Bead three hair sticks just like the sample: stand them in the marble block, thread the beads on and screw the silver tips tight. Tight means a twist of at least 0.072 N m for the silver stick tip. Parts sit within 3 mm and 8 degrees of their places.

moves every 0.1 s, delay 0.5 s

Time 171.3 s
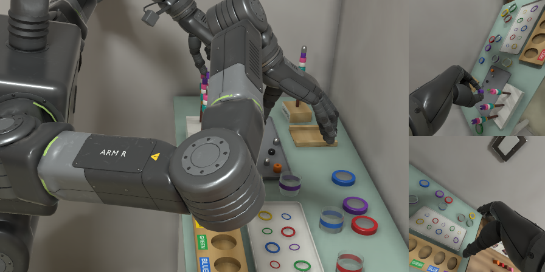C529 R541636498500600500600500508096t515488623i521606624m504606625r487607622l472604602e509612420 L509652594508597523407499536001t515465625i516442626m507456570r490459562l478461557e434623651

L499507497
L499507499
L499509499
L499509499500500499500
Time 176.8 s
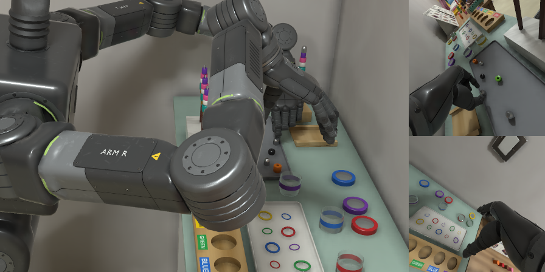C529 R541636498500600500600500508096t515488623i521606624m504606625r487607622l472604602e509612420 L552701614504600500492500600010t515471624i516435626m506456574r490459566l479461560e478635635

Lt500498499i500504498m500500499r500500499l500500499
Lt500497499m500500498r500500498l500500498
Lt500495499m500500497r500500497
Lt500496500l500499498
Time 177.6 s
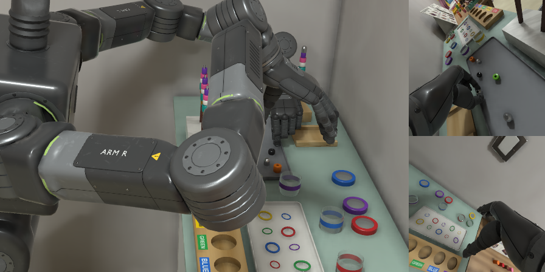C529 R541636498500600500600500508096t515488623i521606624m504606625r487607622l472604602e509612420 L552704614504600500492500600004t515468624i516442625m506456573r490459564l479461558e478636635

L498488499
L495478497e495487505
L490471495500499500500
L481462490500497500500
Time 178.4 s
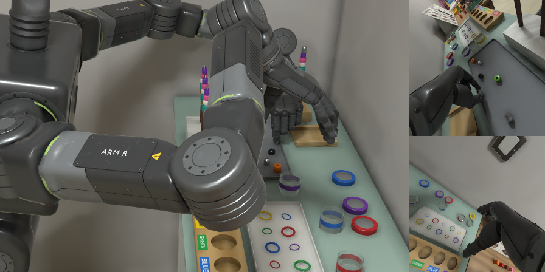C529 R541636498500600500600500508096t515488623i521606624m504606625r487607622l472604602e509612420 L551699614504600501492500600004t515468625i516442625m506456571r490459563l478460557e476632637

L465456482499491501500
L464458482500491501500
L463459482500492500500
L462459481500493500500
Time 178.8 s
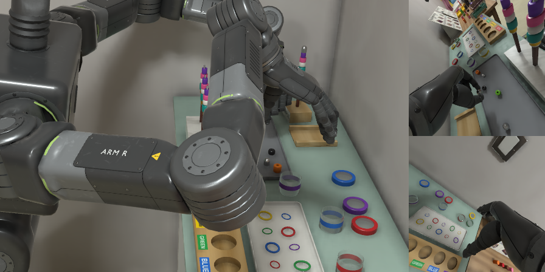C529 R541636498500600500600500508096t515488623i521606624m504606625r487607622l472604602e509612420 L541683609504600501486500599004t515468625i516442625m506456571r490459563l478460557e462626645

L462462481499494501500
L466470483500496501500
L472479486500498501500
L481490490
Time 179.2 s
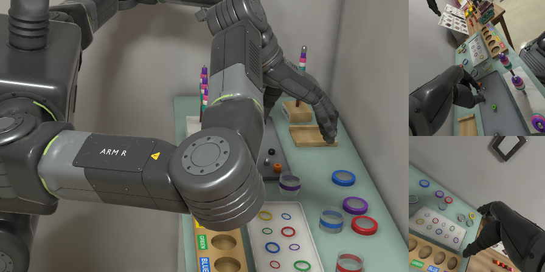C529 R541636498500600500600500508096t515488623i521606624m504606625r487607622l472604602e509612420 L527667602504600501474500597004t515468625i516442625m506456571r490459563l478460557e448623649

L489498493
L495501496
hold
L499499499
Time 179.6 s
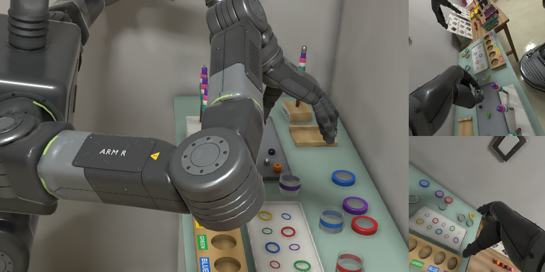C529 R541636498500600500600500508096t515488623i521606624m504606625r487607622l472604602e509612420 L514654595504600501467500595004t515468625i516442625m506456571r490459563l478460557e439623651

hold
hold
L496502498500499500500
L494504497500499499500
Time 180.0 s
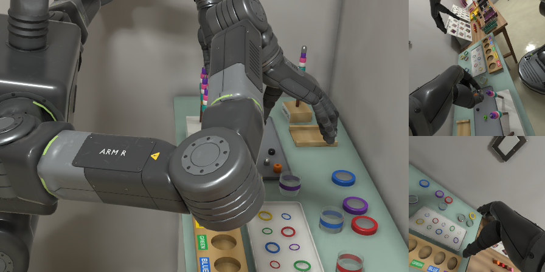C529 R541636498500600500600500508096t515488623i521606624m504606625r487607622l472604602e509612420 L510653593503600501467500594004t515468625i516442625m506456571r490459563l478460557e438623651

L493506496
L495506497
L498506498
L499506499
L499505499
L499504499
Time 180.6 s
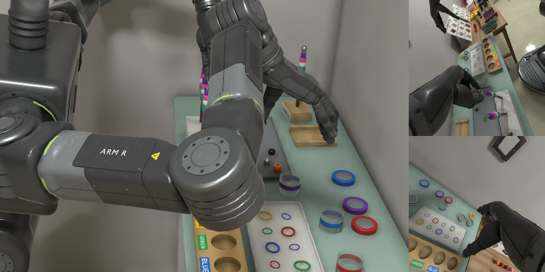C529 R541636498500600500600500508096t515488623i521606624m504606625r487607622l472604602e509612420 L509654592504600501466500594004t515468625i516442625m506456571r490459563l478460557e436624651

L499502499
hold
hold
L499500498i500502500m500500499
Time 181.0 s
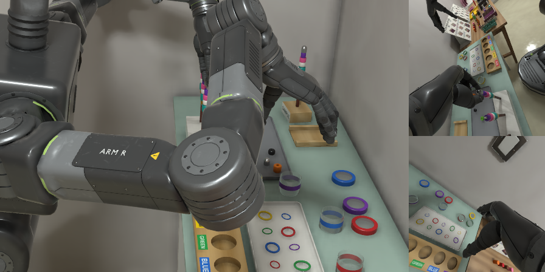C529 R541636498500600500600500508096t515488623i521606624m504606625r487607622l472604602e509612420 L508657592504600501466500594004t515468625i516442625m506456571r490459563l478460557e435625651

Lt500499500i500501500
Lt500501500i500499500m500500501
Lt500502500m500500501
Lt500502500i500498500
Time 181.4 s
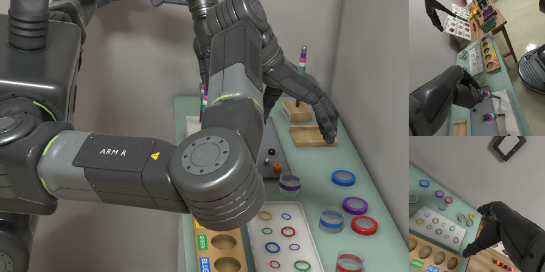C529 R541636498500600500600500508096t515488623i521606624m504606625r487607622l472604602e509612420 L508658592504600501466500594003t515467625i516442625m506456571r490459563l478460557e435625651

Lt500503500i499497500
Lt500504500i499495500
Lt500502500i499495500m500500501r500500502l500500501
Lm500500502l500500502
Li500498500r500500502
L499495499
L499490499r500500501l501501501
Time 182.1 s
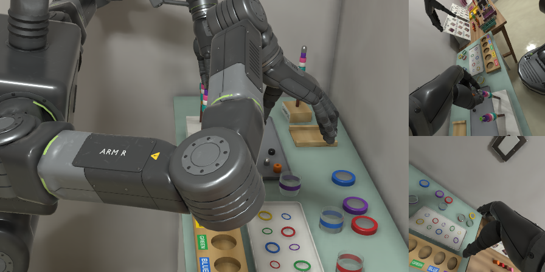C529 R541636498500600500600500508096t515488623i521606624m504606625r487607622l472604602e509612420 L508658592504600501466500594008t514471625i515439625m506456572r490459563l478460557e435625651

L499483499
L500479499m500501501
L499481499
L499485499
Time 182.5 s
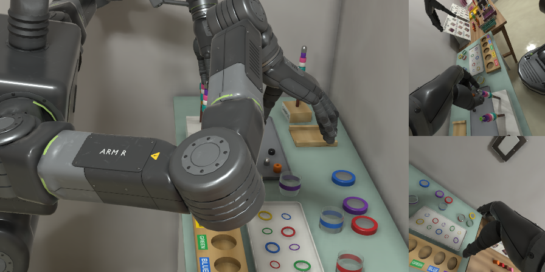C529 R541636498500600500600500508096t515488623i521606624m504606625r487607622l472604602e509612420 L508658592504600501466500594012t514472625i515435625m506456574r490459565l478460559e435625651

L499492499
hold
hold
hold
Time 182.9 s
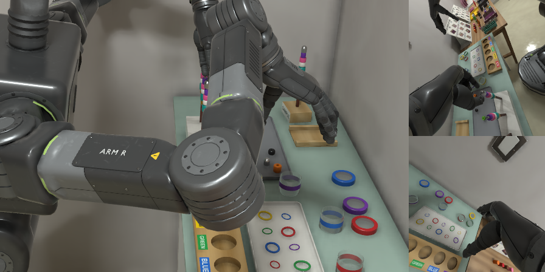C529 R541636498500600500600500508096t515488623i521606624m504606625r487607622l472604602e509612420 L508651592504600501466500594011t514472625i515435625m506457575r490459566l479461559e436624651

Lt500504500i500494501m500500503
Lt500516502i501482502m499495522
Lt500529500i503470501m497472543
Lt501531498i507469498m498444543
Lt501524496m499449525
Li505489497m503468505
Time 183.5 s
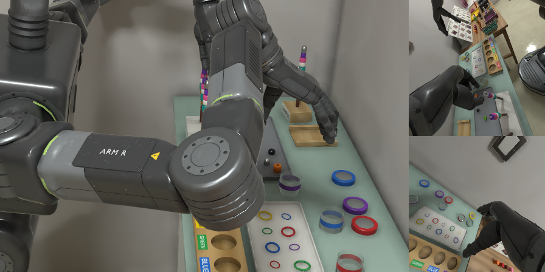C529 R541636498500600500600500508096t515488623i521606624m504606625r487607622l472604602e509612420 L508650592504600501466500594011t514472625i515435625m506457575r490459566l479461559e437624651

Lt500506499m503486500
hold
hold
L499499499500498500500t500491502i500508502m500504500
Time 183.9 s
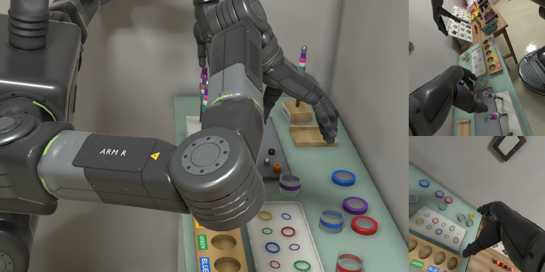C529 R541636498500600500600500508096t515488623i521606624m504606625r487607622l472604602e509612420 L508650592504600501466500594079t515503625i520401626m503416624r490459566l479461559e437624651

L499500499500496500500t500488502i500514502m500510500
L499500499500492500500t500487501i500515501m500511500
L498500499500488500500t500489500i500511500m500511500
L498500499500483500500t500491500i500510500m500511500
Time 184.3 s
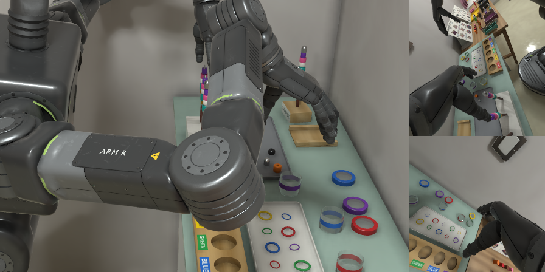C529 R541636498500600500600500508096t515488623i521606624m504606625r487607622l472604602e509612420 L508650592504600501466500594096t515513623i524394624m506395626r490459566l479461559e437624651

L498500499499481501500t500490500i500511500m500512500
L499500499499480501500t500489500i500511500m500512500
L499500499500480501500t500491500i500511500m500512500
L499500499500480500500t500491500i500513500m500512500
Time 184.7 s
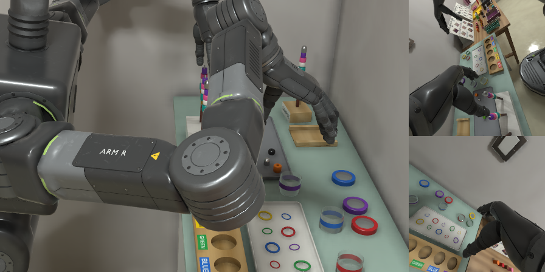C529 R541636498500600500600500508096t515488623i521606624m504606625r487607622l472604602e509612420 L508650592503600501462500592080t515501625i523408626m507403626r490459566l479461559e436624651

L499499499500479500500t500491500i500506500m500513500
L499499499499479500500t500490500i500506500m500506500
L499499499500479501500t500495500m500505500
L499500499500480501500t500495500
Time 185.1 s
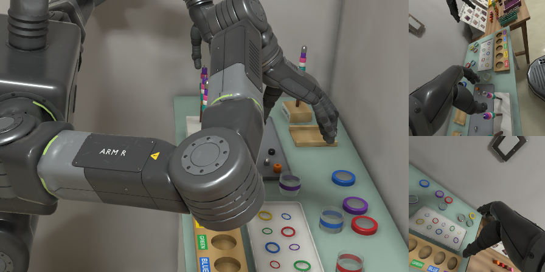C529 R541636498500600500600500508096t515488623i521606624m504606625r487607622l472604602e509612420 L508651592502600501438501578050t515486625i523423626m506420626r490459566l479461559e431626651

L499500499500480500500t500495499i500503499m500504499
L499500499499482500500t500498499i500500499m500500499
L499500499500485500500
L499501499500490501500t500501500i500499500m500499500
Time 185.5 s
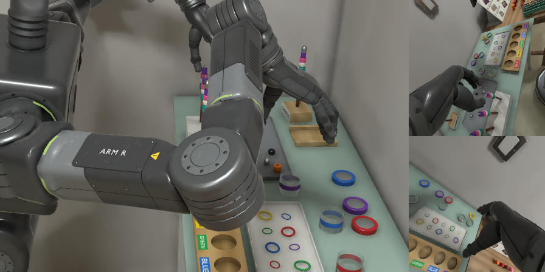C529 R541636498500600500600500508096t515488623i521606624m504606625r487607622l472604602e509612420 L508651592501600501420501560029t515477625i524432626m506433626r490459566l479461559e429626651

L499501499500494500500
L499500499500497500500
hold
hold
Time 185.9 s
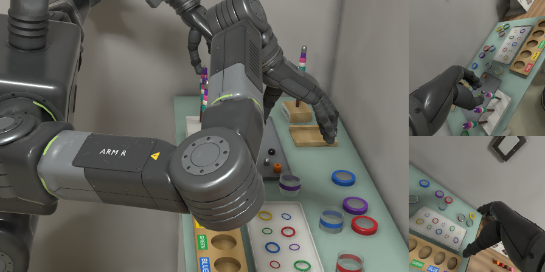C529 R541636498500600500600500508096t515488623i521606624m504606625r487607622l472604602e509612420 L507651592501600500407500537020t515471624i524436625m506436625r490459566l479461559e429626651

L500502498
L500505498
L500509498
L499511499
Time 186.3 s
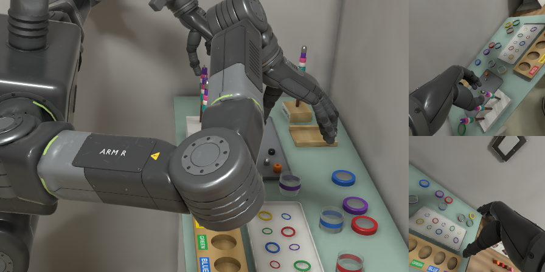C529 R541636498500600500600500508096t515488623i521606624m504606625r487607622l472604602e509612420 L507652592500600500404500527022t515472624i524435625m506435625r490459566l479461559e429626651

L499511499
L499508499t500497500i500502500m500502500
L500504499t500495500i500504500m500504500
L499502499m500504500
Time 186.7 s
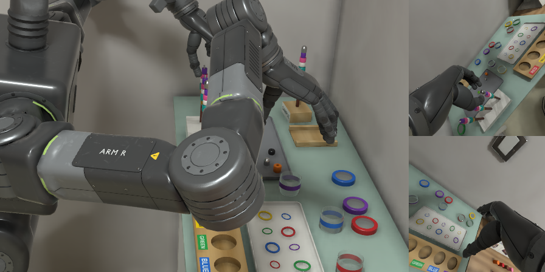C529 R541636498500600500600500508096t515488623i521606624m504606625r487607622l472604602e509612420 L507653592500600500404500527022t515472624i524435625m506435625r490459566l479461559e429626651

Lt500496500i500504500m500504500
Lt500496500i500504500m500504500
Lt500496500i500504500m500504500
Lt500498500i500504500m500505500
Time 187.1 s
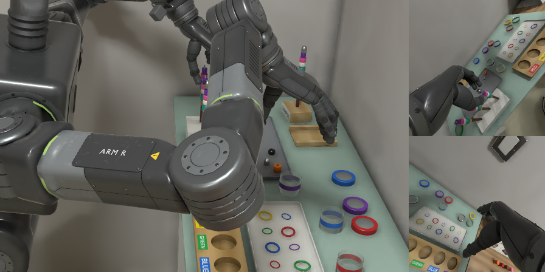C529 R541636498500600500600500508096t515488623i521606624m504606625r487607622l472604602e509612420 L508658592500600500404500527019t515470624i524436625m506436625r490459566l479461559e428627651

Lt500501500i500504500m500499500
L500499499500505500500
L500499499500514500500t500493498i500501499m500503499
L499499500500526500500t501489497i499502498m500506498r500500497l500500498
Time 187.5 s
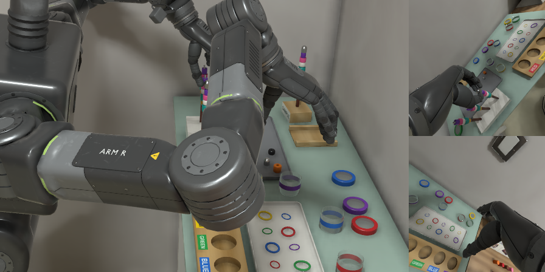C529 R541636498500600500600500508096t515488623i521606624m504606625r487607622l472604602e509612420 L507658592500600500404500527010t515466624i524441625m506441625r490459566l479461559e428627651

L499499500500538500500t500493499i499500500m500504499
L500499499500547500500t500494498i499502499m499505498r500500497l501500497
L501499499500550500500t499493498r500500497
L501499499500550500500t499492498i500504499l501499498
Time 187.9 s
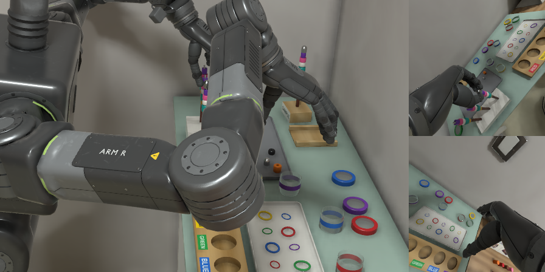C529 R541636498500600500600500508096t515488623i521606624m504606625r487607622l472604602e509612420 L508658592500600500405500531009t515467625i524445625m507441625r490459566l479461559e428627651

L500499499500551499500t499491497m500505498r500500497l500500498
L500499499500546499500t499490497i499504499m500506498l500500498e534492496
L500499499500536500500m500506497r500499497l500500498
L499498499500524500500t499495498i500502499m500503498r500500499l500500499
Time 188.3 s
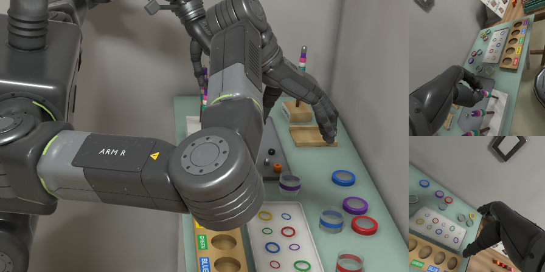C529 R541636498500600500600500508096t515488623i521606624m504606625r487607622l472604602e509612420 L507658592499600500427499569006t516464624i523444625m506442626r490460563l479461557e429627651

L498499499500513500500t500501500i501500500m500500499r500500501l500500501
L499498499500499500500t500501500i500499500m500499500
L499499499500485500500t500502500i500498500m500498500
L499499499501469500500t500502500i500497500m500498500r500500501
